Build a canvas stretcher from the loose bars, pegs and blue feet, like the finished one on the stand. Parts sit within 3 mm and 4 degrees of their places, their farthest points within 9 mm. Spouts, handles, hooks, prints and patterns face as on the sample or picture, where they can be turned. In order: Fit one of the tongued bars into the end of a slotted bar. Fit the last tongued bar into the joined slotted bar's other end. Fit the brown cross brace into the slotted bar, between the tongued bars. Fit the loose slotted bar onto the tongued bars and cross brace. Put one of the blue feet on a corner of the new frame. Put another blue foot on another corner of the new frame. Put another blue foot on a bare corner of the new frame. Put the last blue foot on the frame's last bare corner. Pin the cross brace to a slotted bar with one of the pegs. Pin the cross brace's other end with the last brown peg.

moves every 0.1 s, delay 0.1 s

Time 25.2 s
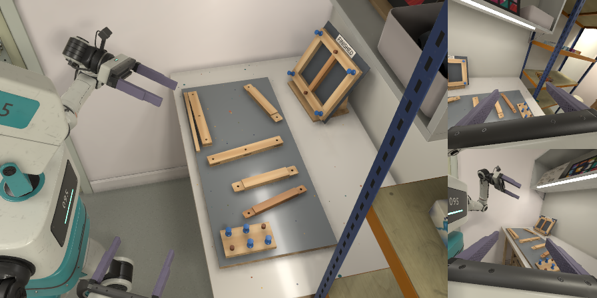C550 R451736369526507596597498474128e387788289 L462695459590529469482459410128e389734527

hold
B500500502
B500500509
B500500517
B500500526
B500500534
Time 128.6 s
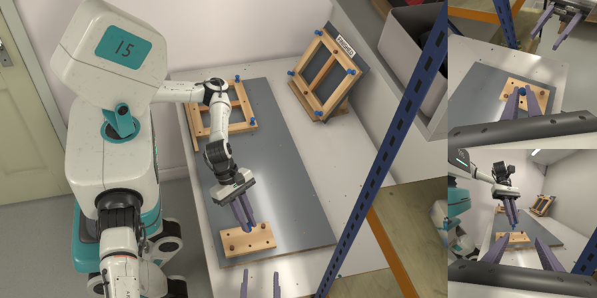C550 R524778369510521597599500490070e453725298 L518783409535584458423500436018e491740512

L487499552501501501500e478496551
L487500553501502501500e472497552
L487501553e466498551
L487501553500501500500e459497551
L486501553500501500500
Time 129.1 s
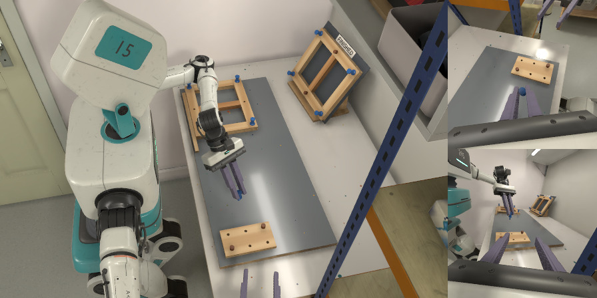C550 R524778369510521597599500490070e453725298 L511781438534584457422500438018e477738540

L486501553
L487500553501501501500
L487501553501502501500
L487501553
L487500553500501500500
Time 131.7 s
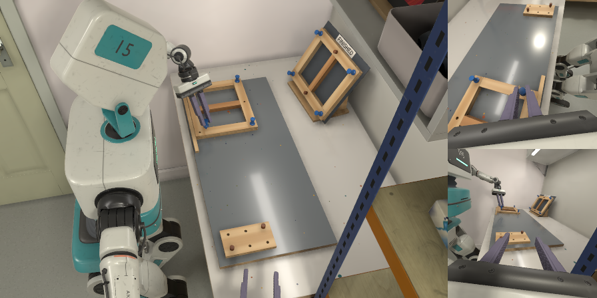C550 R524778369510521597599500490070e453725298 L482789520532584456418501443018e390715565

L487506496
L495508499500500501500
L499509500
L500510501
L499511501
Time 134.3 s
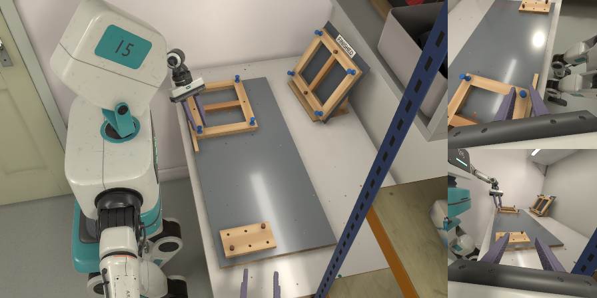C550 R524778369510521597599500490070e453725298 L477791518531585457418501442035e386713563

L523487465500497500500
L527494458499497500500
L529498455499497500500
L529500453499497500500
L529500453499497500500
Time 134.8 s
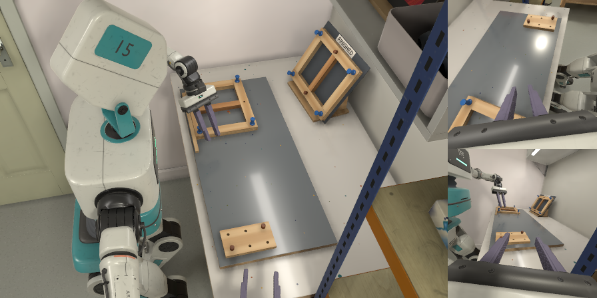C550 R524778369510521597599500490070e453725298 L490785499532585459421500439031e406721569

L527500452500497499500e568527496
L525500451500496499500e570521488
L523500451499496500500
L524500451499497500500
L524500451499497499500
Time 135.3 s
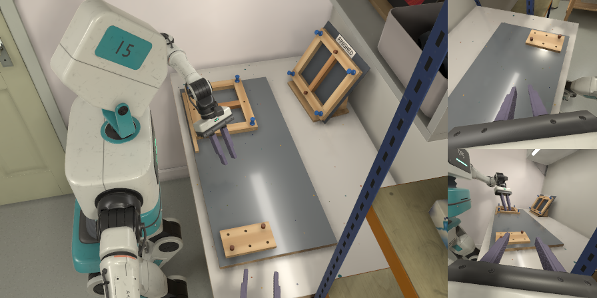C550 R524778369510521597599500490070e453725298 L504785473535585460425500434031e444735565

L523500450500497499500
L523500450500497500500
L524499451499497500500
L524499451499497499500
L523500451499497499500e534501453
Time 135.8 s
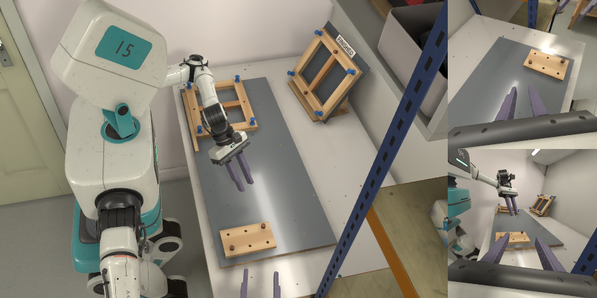C550 R524778369510521597599500490070e453725298 L518785443538585462429500429031e474742543

L522503453500497499500e529499453
L521506456499497499500
L518513465499498499500
L513518475499498500500
L507517487
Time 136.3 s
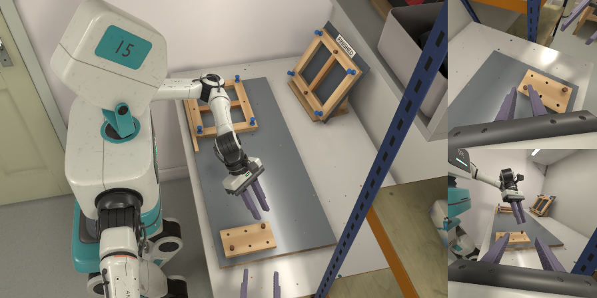C550 R524778369510521597599500490070e453725298 L529788421540584464433500426031e488743519

L502513496
L500507500
hold
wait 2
L500500500
hold
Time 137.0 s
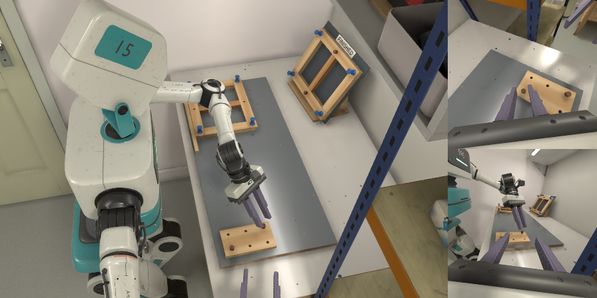C550 R524778369510521597599500490070e453725298 L530793418541584464434500425031e488746515

hold
L501502498
L502505496500500499500
L503509496
L503511497
L502509498
L501505498501500500469
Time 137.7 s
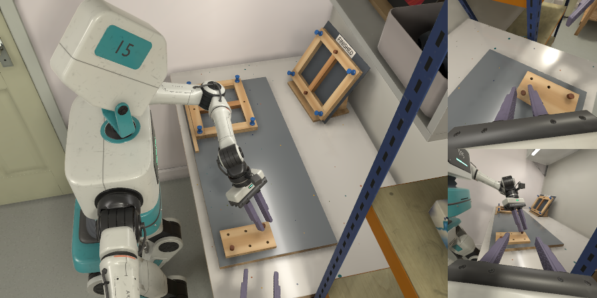C550 R524778369510521597599500490070e453725298 L532797416541584464434500425031e488748514

L500503499
L500502500500500500500
hold
hold
L500500500
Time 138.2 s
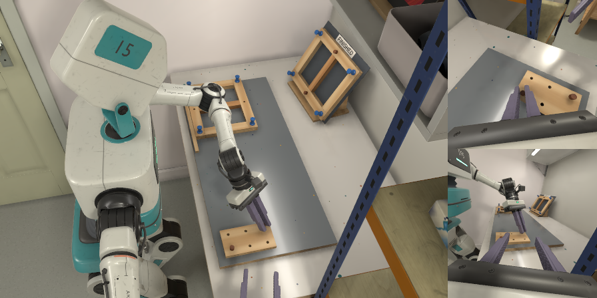C550 R524778369510521597599500490070e453725298 L532799416541584464434500425014e488749513

hold
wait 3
L500495500
L500489500
L500479501
L499472504500499500500
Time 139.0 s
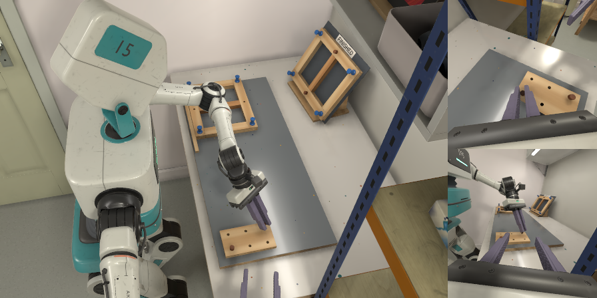C550 R524778369510521597599500490070e453725298 L532797416541584464434500425013e488748513

L496472517500498500500
L491477531500497500500
L488486542500496500500
L485496548500496501500
L484501550500496501500
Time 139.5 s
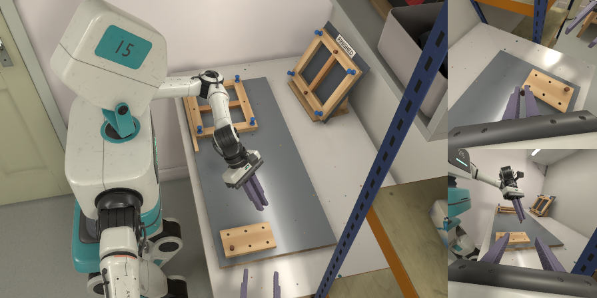C550 R524778369510521597599500490070e453725298 L529783428543583466437501422013e486742524

L484501551501496501500e472495544
L484501551501497501500
L483501550500497501500
L483501550500497500500
L483500550500497500500
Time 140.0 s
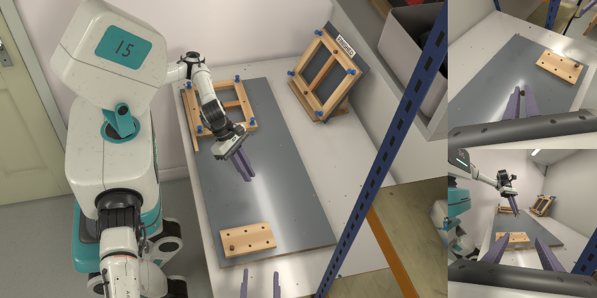C550 R524778369510521597599500490070e453725298 L520784456545584469443500418013e469741548

L483500550501497500500
L483501550500497501500
L483501550500497501500
L482500550500497500500
L482500550500497500500
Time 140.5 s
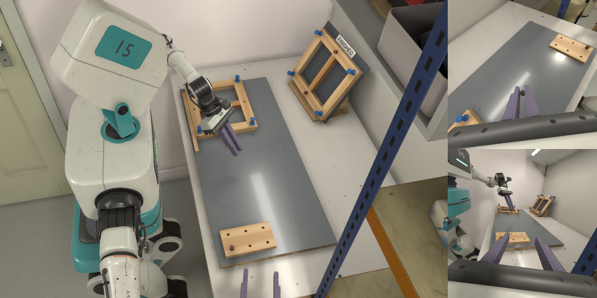C550 R524778369510521597599500490070e453725298 L511784481546584471447500415013e439735566

L481500550500497500500
L478500548501497500500
L474500546501497500500
L470501544500497501500e438472487
L467500542500498501500
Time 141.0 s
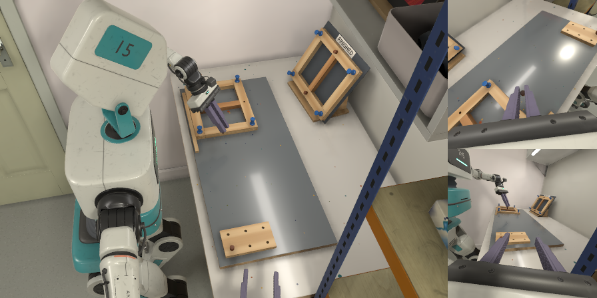C550 R524778369510521597599500490070e453725298 L500784508548583474451501413013e403720569

L464500538500498500500
L460501534500497500500
L458501530500497500500
L458503525501497501500e455490464
L464510518501497501500
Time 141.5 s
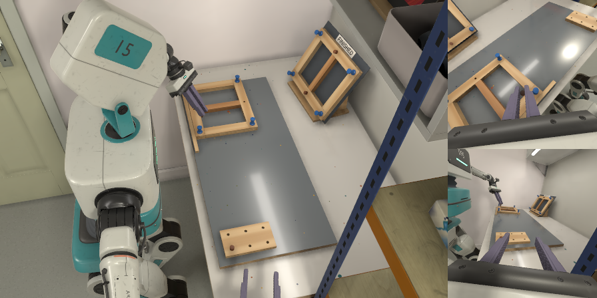C550 R524778369510521597599500490070e453725298 L481784529550583476456500410013e373707554

L472515510500498501500
L485515505
L495511503
L499506501
hold
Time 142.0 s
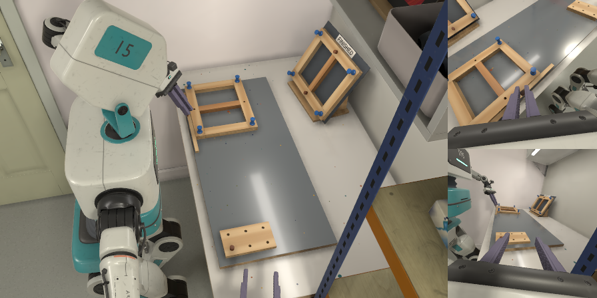C550 R524778369510521597599500490070e453725298 L466790536550584478460500409013e363706545

hold
hold
hold
L502500505
L505501511
L508501518
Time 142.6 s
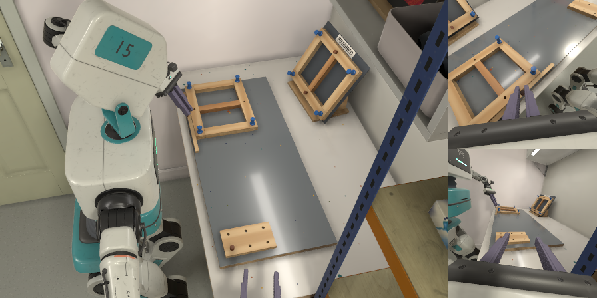C550 R524778369510521597599500490070e453725298 L466790537550584478459500409013e363706545

L509501524501499499500
L510501525
L509503522
L506505514
L502507506
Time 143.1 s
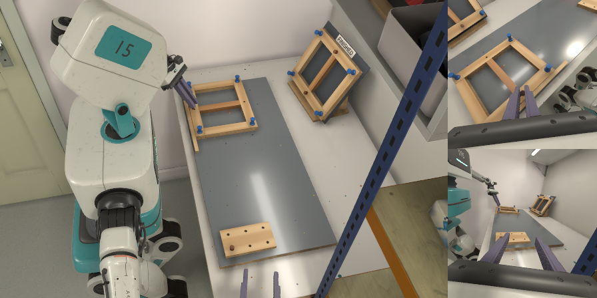C550 R524778369510521597599500490070e453725298 L471791547550584478460500408013e368709550

L500508502
L499509501
L499507500
L499505500
L498505500
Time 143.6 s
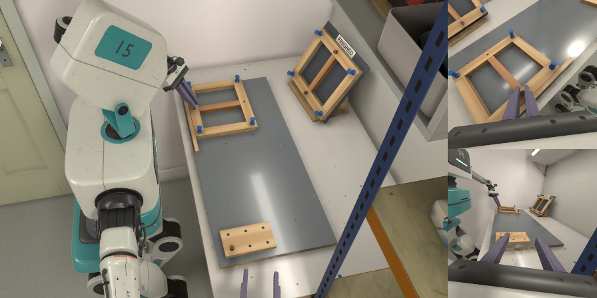C550 R524778369510521597599500490070e453725298 L472795550551583479460501408013e369710552

hold
hold
hold
L499505500
L499508500
L499510500500500502500e504504504
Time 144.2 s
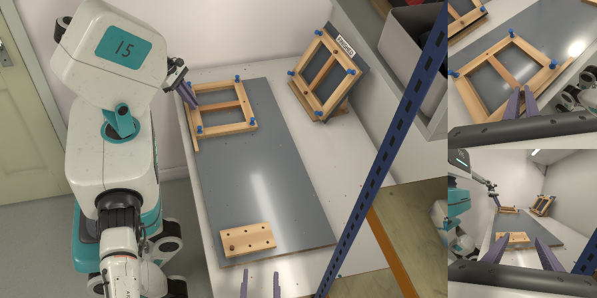C550 R524778369510521597599500490070e453725298 L472796550551583479460501408013e369710552

L499510500
hold
hold
hold
L499504501
L500502501500500501516
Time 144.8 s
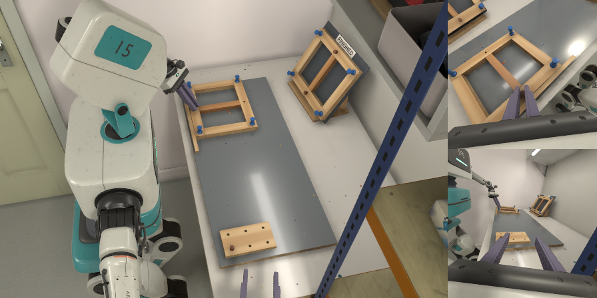C550 R524778369510521597599500490070e453725298 L472798550551584479460501408013e370711553

hold
hold
L500501500
L499500499
L499496499
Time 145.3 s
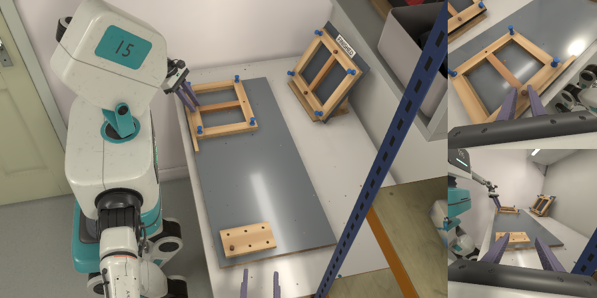C550 R524778369510521597599500490070e453725298 L472798550550584479460501408029e370711553

L500489499
L501478497500501500500
L504471493500502500503
L512474480500503500500
L521482466499504500500
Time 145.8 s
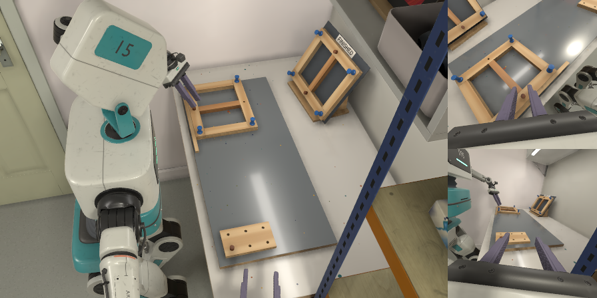C550 R524778369510521597599500490070e453725298 L472790549549584478459501409029e369709551

L527492458499505500500e524504519
L529498456499505499500e530508522
L530500455499504499500e536513524
L530500454500504499500
L531499454500504499500
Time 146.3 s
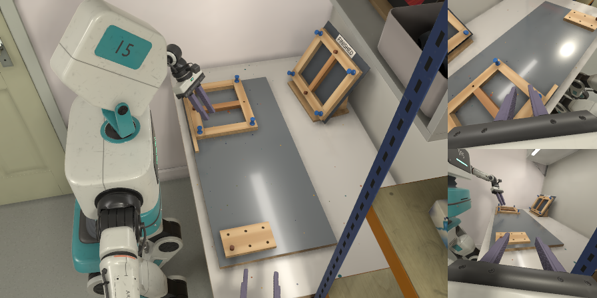C550 R524778369510521597599500490070e453725298 L488785524548584473451500413032e382712561

L530500454499504500500
L529500454499503500500
L527500453500502499500
L523500450500503499500
L518500449499503500500
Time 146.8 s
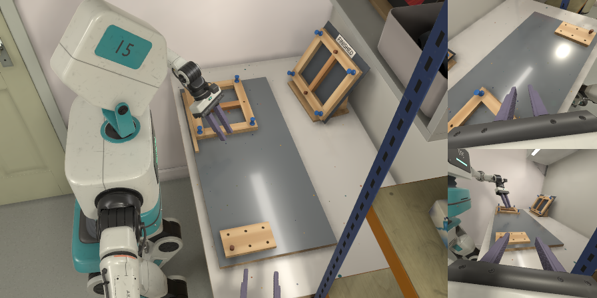C550 R524778370510521597599500490070e453725298 L503785498546583470445501416032e414725570

L513500448499503500500
L509499446e562519483
L505499445500503499500
L501500445500503499500
L499501445499503500500
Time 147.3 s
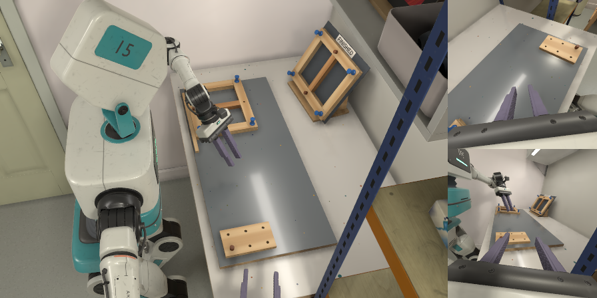C550 R524778369510521597599500490070e453725298 L509785469545583468441500419032e449738562

L498500445499504500500
L498500445500504500500e548509456
L498500445500504499500e543506453
L498500445499504499500e537504450
L497500446499504500500e531505450
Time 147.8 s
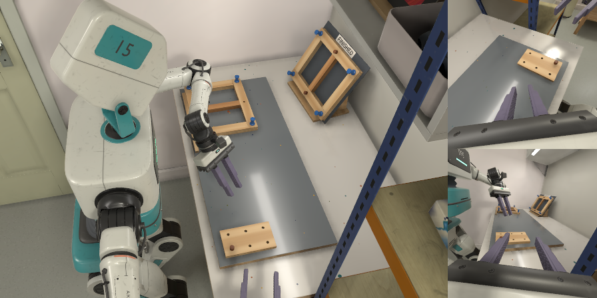C550 R524778369510521597599500490070e453725298 L508785439543583464436500423032e476744539

L497499446499504500500e526504449
L497499445499505499500
L496501446499505499500
L496505450499505499500
L497513461499505500500
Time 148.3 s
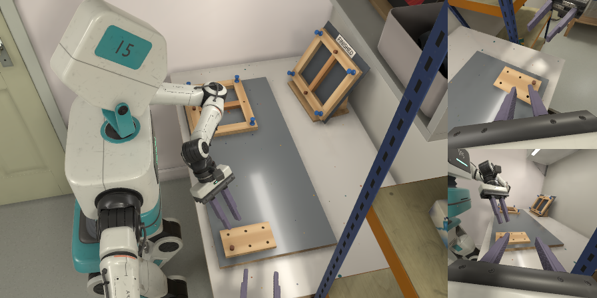C550 R524778369510521597599500490070e453725298 L506785412541582461431500428032e490746511

L497520473499504500500
L498518486
L499512495
L500506500
hold
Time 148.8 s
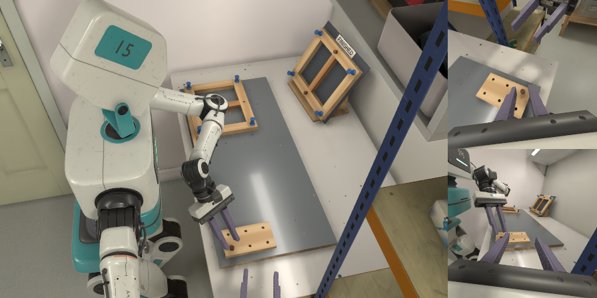C550 R524778369510521597599500490070e453725298 L505793398539582458427500432032e490750500

hold
hold
hold
L502502498
L504505497501501500500
L504509496
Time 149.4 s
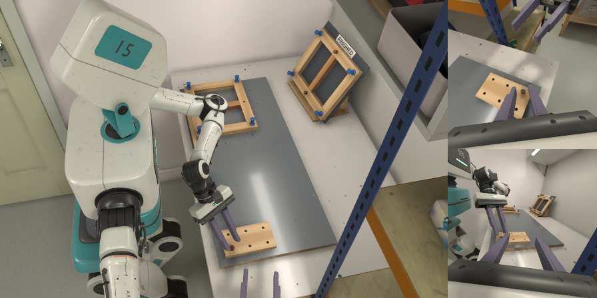C550 R524778369510521597599500490070e453725298 L505794398539582458427500432032e490751500

L503511496
L502509498
L501505499500500500468
L501503500
L500502500
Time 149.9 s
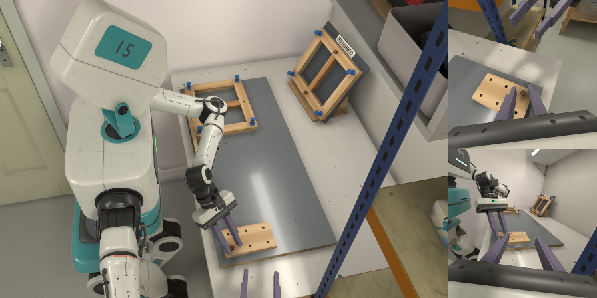C550 R524778369510521597599500490070e453725298 L507798397539582458426500432032e489752499

L500501500
hold
hold
hold
hold
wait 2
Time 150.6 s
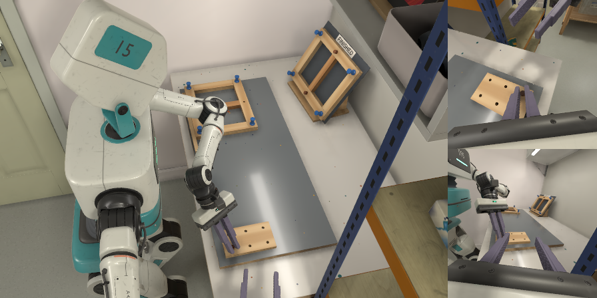C550 R524778369510521597599500490070e453725298 L507798397539582458426500432013e489753499

L500495500
L500488501
L501478502500498500500
L503471506500496500500
L505472519500494500500
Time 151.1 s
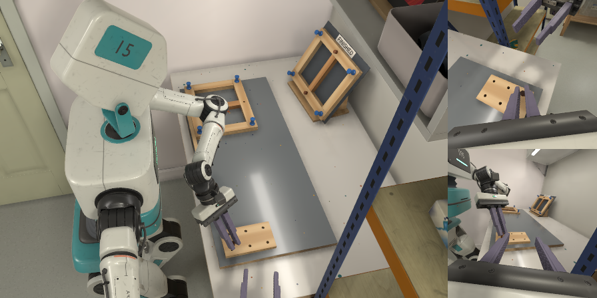C550 R524778369510521597599500490070e453725298 L507792398539582459428500431013e490750499

L507478535500492500500
L508488546500491500500
L507496552500490500500
L506500555500489500500e487497545
L506500555501489500500e485495545
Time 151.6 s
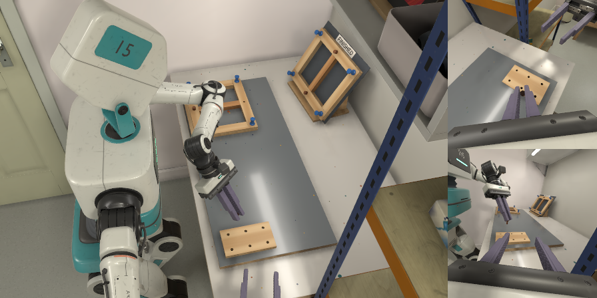C550 R524778369510521597599500490070e453725298 L511784420546582465440500420013e489746513

L506500555501490500500e480498544
L506500555501490500500e476499544
L505501556500490500500e471496543
L504501556500490501500
L504501555501490501500
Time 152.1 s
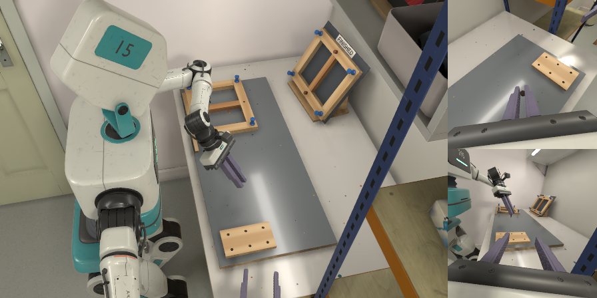C550 R524778369510521597599500490070e453725298 L514784451552582475457500410013e477745539

L504500555501490500500
L503500555500490500500
L503500556500490500500
L504500556500490500500
L505500555501490500500
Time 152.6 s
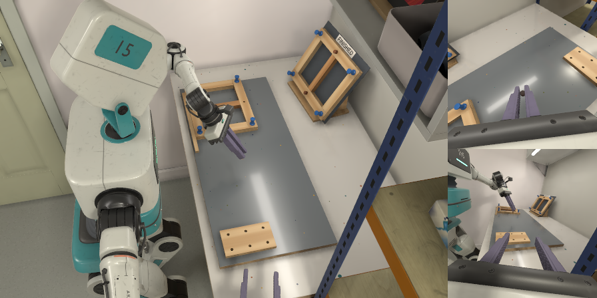C550 R524778369510521597599500490070e453725298 L516784478555582484472500404013e454741559

L505500555501490500500
L505500556500490500500
L504500556500489500500
L504500556500489500500
L504500555500490500500
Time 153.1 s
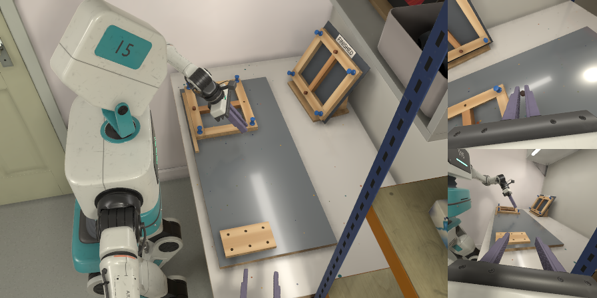C550 R524778369510521597599500490070e453725298 L519784512557582496493500400013e430733569

L503500555501490500500
L502501555501490500500
L502504552500490500500
L501509544500491499500
L500514533500493500500
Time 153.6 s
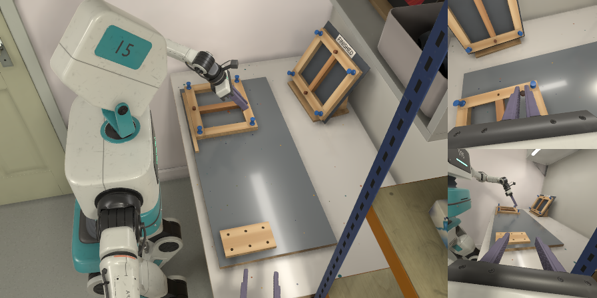C550 R524778369510521597599500490070e453725298 L520785541557582506512500401013e415726570

L500514519500496500500
L500511507
L499506501501499500500
hold
hold
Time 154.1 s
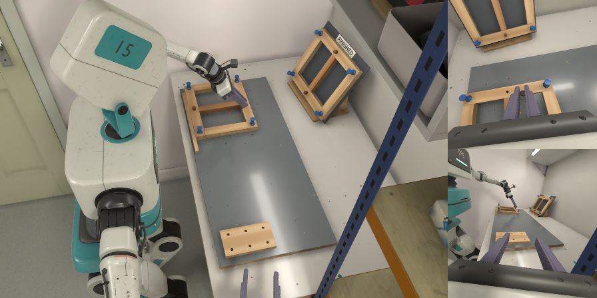C550 R524778369510521597599500490070e453725298 L520791548556582510517500402013e413726570

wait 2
L501500504
L502500511
L503500519
L504501523
L504502524
